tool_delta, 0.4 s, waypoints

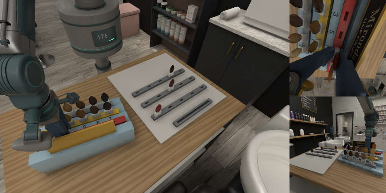R -242 437 212, 0 100 0, 37 0 -93, 11. Base. Camera 551, 1 76 65, 100 -2 0

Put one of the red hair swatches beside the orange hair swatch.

R499501501501500499498 B500500500
